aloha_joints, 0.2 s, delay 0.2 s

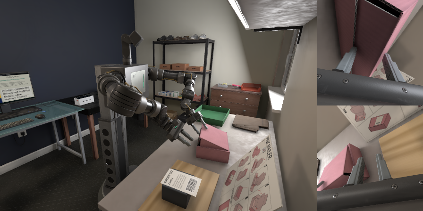R joints 94 49 -122 131 -30 -65 -12, 545 -255 934, 81 8 -58, -22 -88 -42, 26. L joints 85 18 -111 106 -36 -49 62, 589 20 878, 65 -33 -68, 73 2 69, 58. Torso joints 730. Base. Camera 641 -1008 1374, -32 90 -31, 94 34 0
[1.475, 0.314, -1.935, 1.845, -0.622, -0.847, 1.077, 0.53, 1.635, 0.849, -2.124, 2.289, -0.522, -1.139, -0.218, 0.24, 0.730, 0.000, 0.000, 0.000]

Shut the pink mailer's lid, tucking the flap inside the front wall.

[1.497, 0.299, -1.853, 1.747, -0.814, -0.528, 1.214, 0.56, 1.139, 1.161, -1.831, 2.397, 0.284, -1.165, -0.917, 0.28, 0.730, 0.000, 0.000, 0.000]
